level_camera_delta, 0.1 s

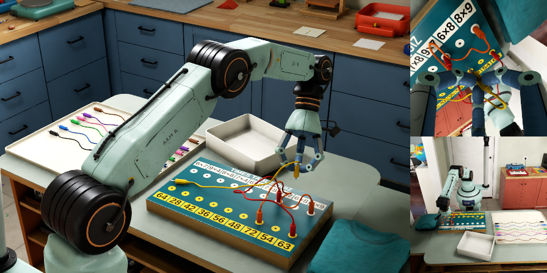R 206 728 1114, -19 82 -54, -15 -57 -81, 10, tips 0 -12 133, 12 6 133, -12 6 134. Base. Camera 1669, -1 49 87, 100 2 0

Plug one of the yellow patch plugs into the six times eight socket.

R484473515510493507490t500501499i493499496m507499496
